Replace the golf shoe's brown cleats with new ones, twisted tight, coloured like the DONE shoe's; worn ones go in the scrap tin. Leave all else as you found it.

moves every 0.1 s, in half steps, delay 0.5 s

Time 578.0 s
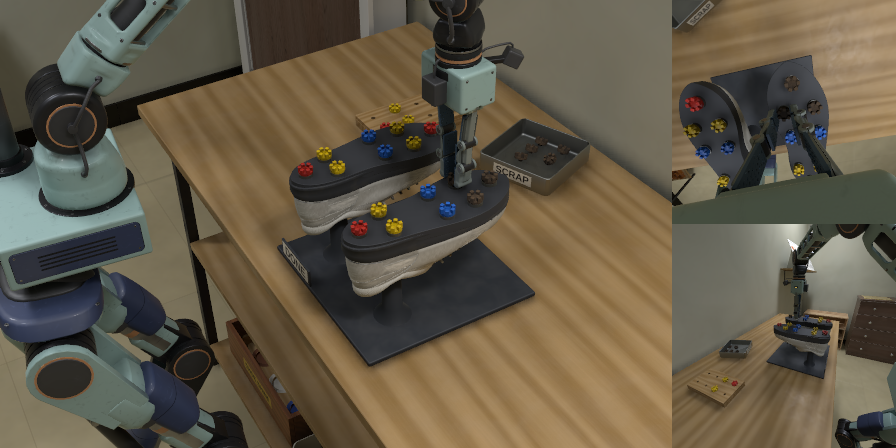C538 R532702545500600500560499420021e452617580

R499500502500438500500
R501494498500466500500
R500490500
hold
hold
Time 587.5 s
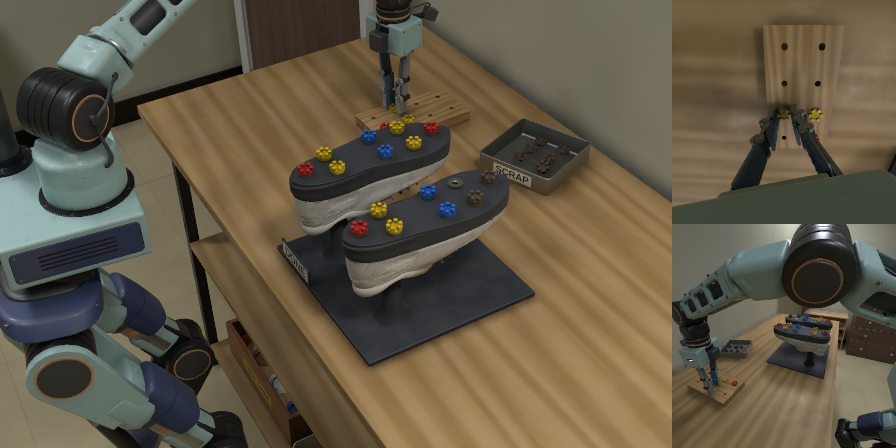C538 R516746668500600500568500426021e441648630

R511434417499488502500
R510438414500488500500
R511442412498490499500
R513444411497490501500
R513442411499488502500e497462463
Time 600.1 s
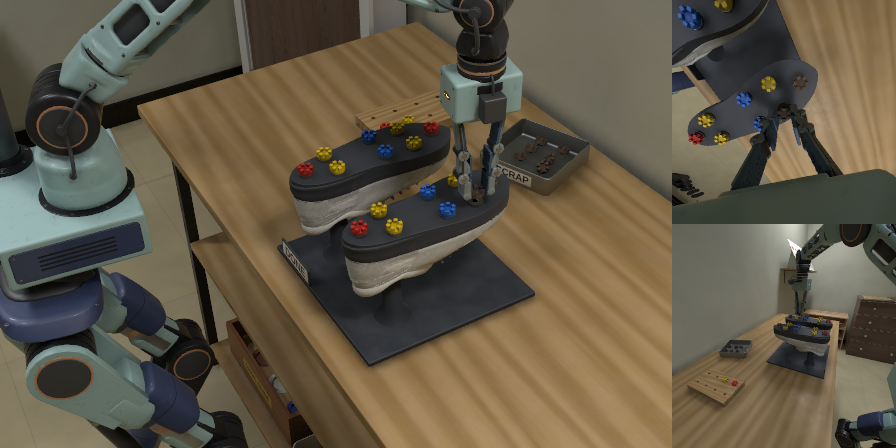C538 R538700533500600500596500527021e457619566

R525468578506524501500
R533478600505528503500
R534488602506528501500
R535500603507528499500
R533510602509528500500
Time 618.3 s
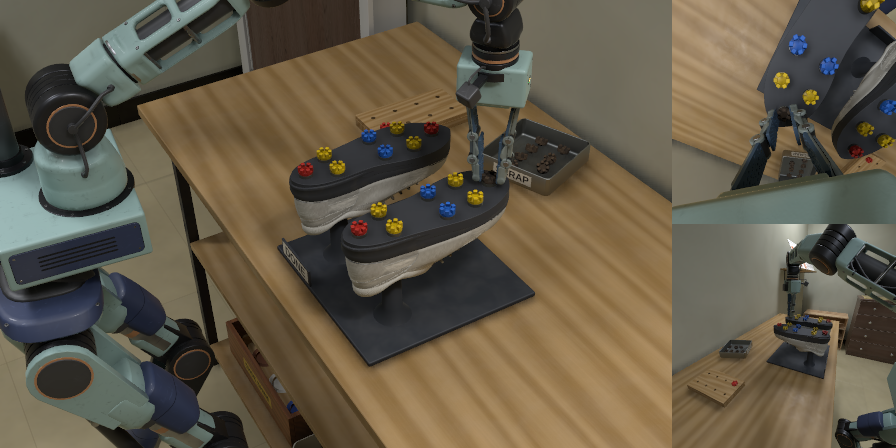C538 R545703545500600500405500530021e465637584

R498498499500390500500
R498498499500392500500
R498498499500390500500
R498498499500390500500e494488488
R499498497500392500500
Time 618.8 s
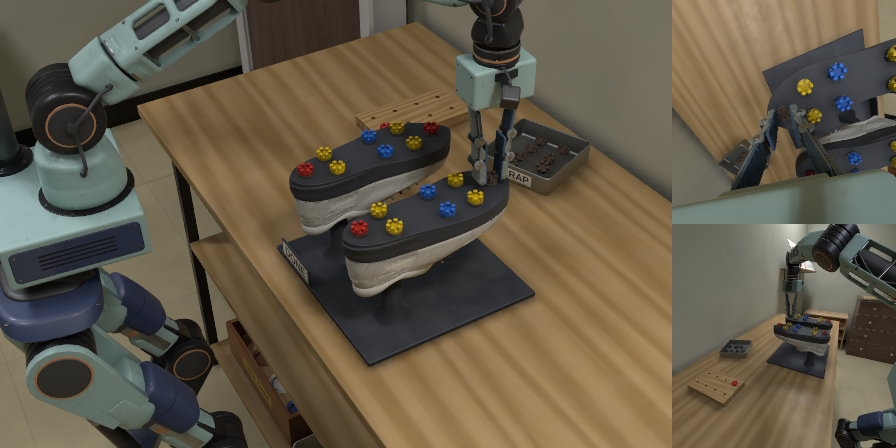C538 R545702545500600500411500455021e465634582

R499498497500392500500
R499498497501392498500
R499498497501392498500e494488488
R499498497500390500500
R501498498500390500500
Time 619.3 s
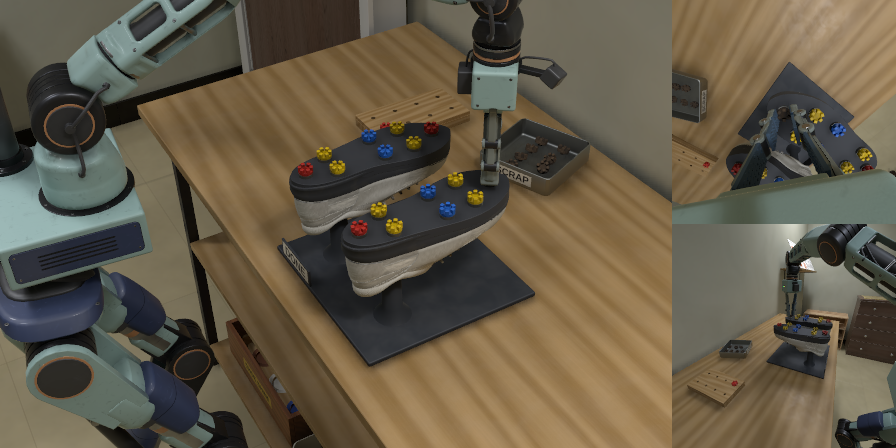C538 R545702545500600500493500400021e463630579

R501496498501392498500
R501496498501396498500e493488488
R501498498501414498500
R501500498498438499500
R501494498498466499500
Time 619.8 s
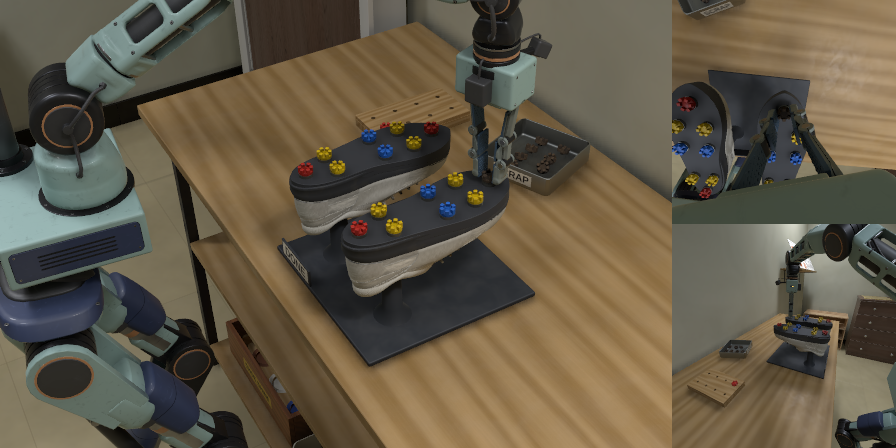C538 R545702545499600500581500442021e462627575

R501490498
hold
R499498502
hold
hold
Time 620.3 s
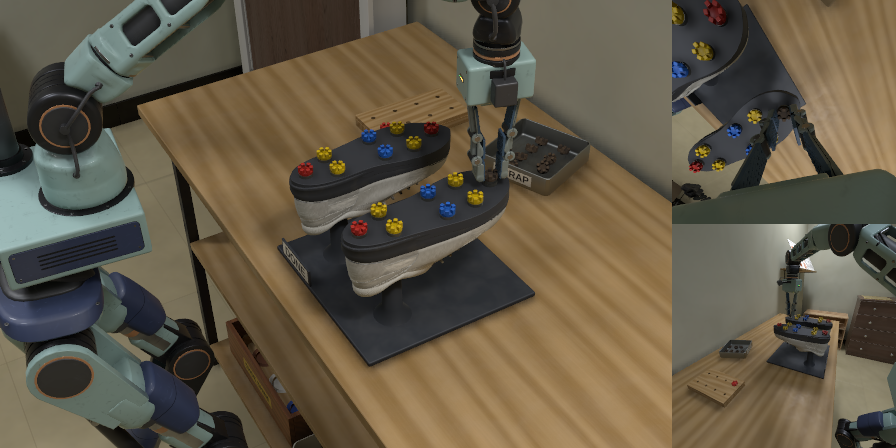C538 R545701545500600500598500522021e461625571

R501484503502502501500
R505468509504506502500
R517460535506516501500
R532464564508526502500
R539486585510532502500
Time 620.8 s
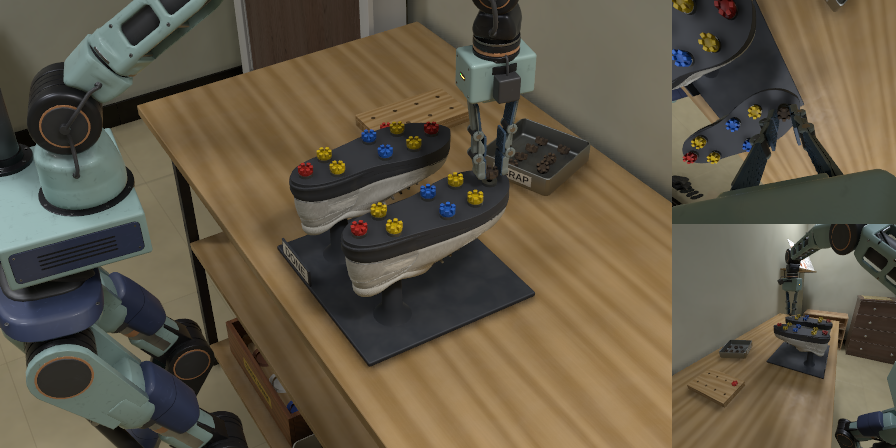C538 R545700545500600499596500527021e460624571

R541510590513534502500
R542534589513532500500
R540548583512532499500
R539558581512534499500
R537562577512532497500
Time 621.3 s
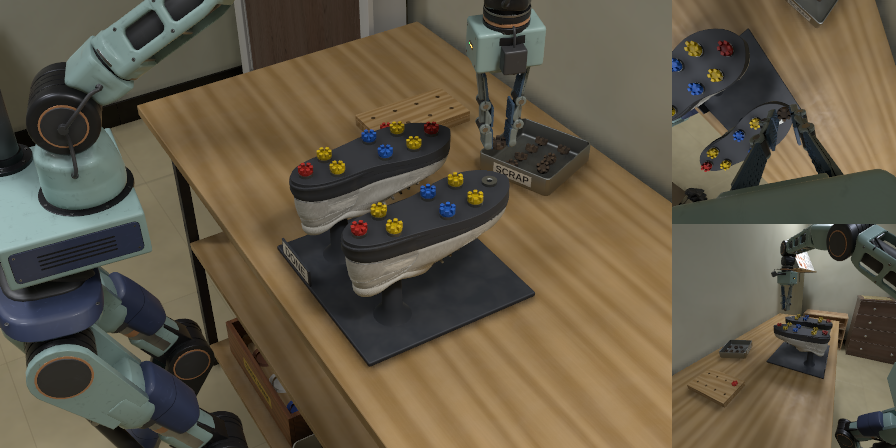C538 R549692555500600504599500512022e463627570

R536566574511532496500
R534568574511534496500
R534568574512532494500
R533568571512532494500
R533570571510534494500e503532541
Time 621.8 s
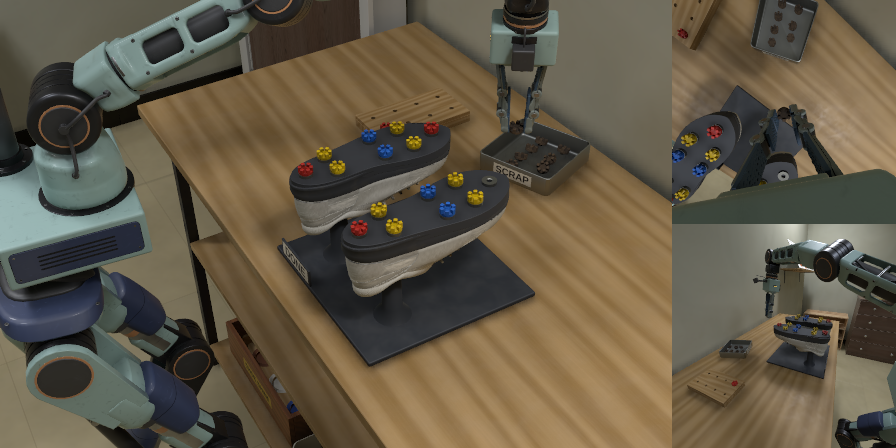C538 R560703578502599514598501481022e471641572

R531570570510532494500
R525566559508528493500
R520558543505524494500
R510542525504516495500
R505528509504510497500
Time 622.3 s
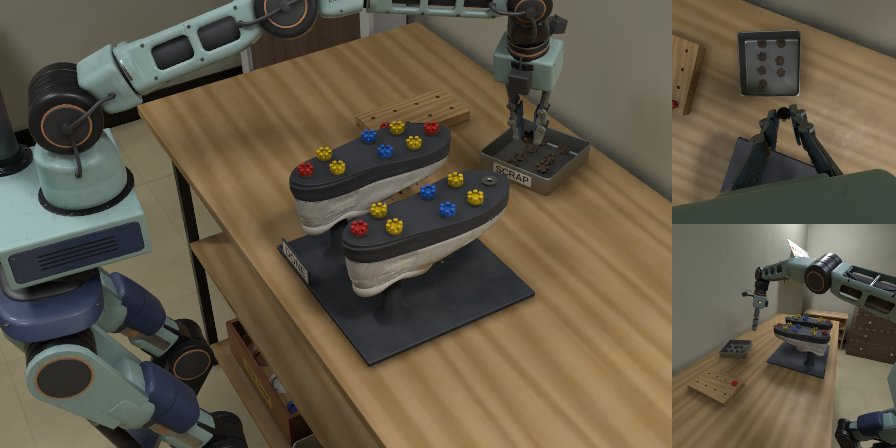C538 R569722598511597522588501452021e473650579

R502512501
hold
hold
hold
R500512500
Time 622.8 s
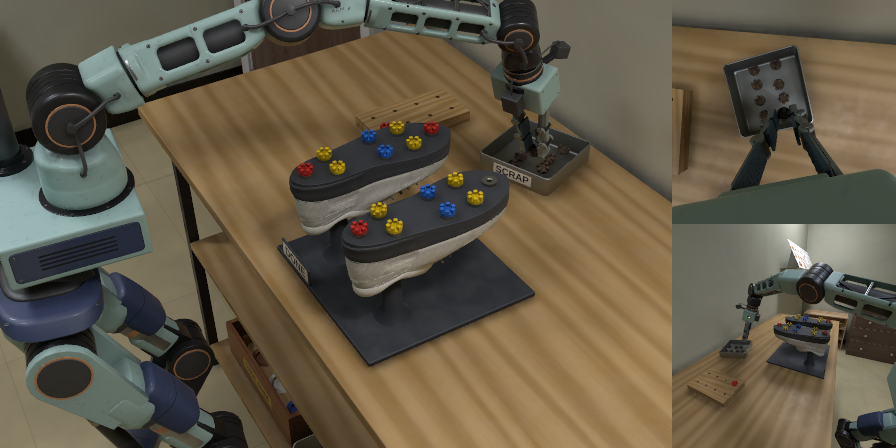C538 R574737610521595524576500434021e473657588

R500526500
R501540498
R501546498
R500538500
R499524502500500500510
R497510501500500500509
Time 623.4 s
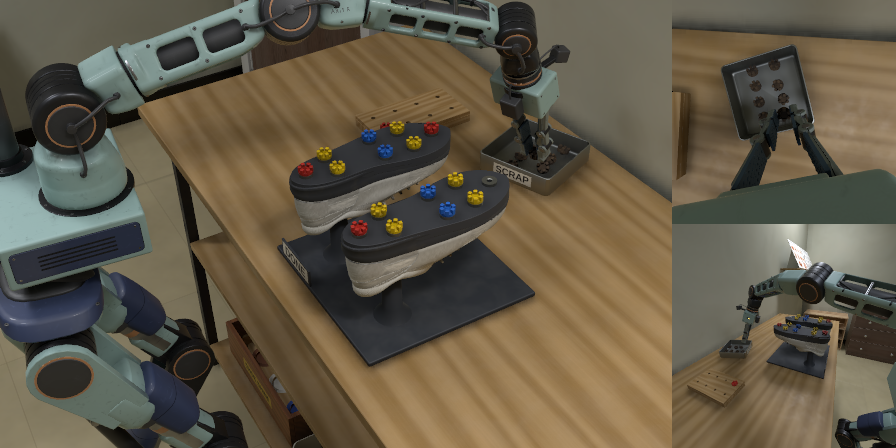C538 R574739610522595524575500434021e472657588

R500504500
hold
hold
hold
R500496500
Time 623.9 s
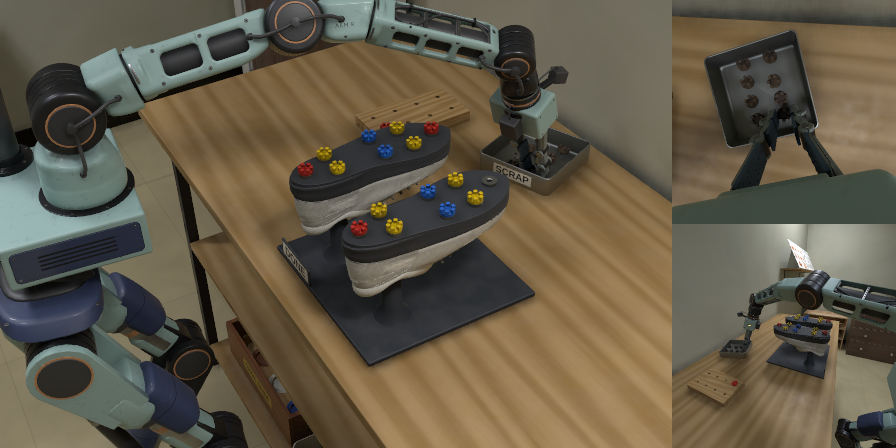C538 R574749610521595524575500434023e474662588

R500484500
R494468504
R469454519496502503500
R445448536493502506500
R426460549490504506500e448428568
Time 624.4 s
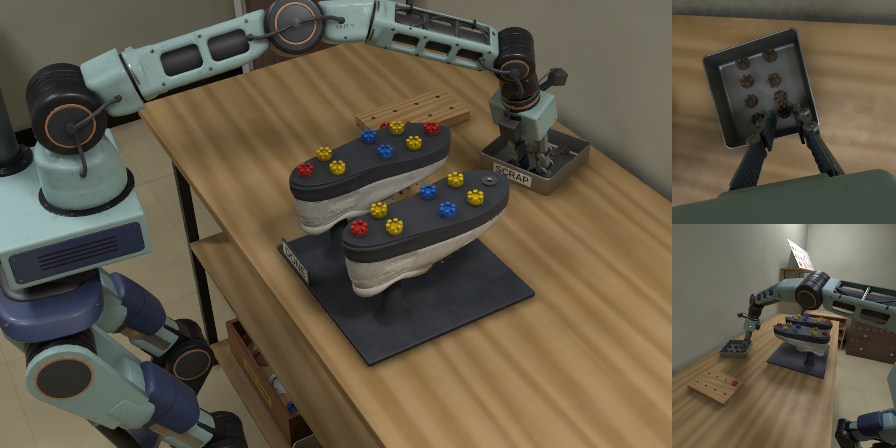C538 R574749610521595524575500434031e474662588

R414476555491504509500e442438572
R408488558490504511500e442450566
R409494557489504510500
R409500557489504510500
R408500558490504511500
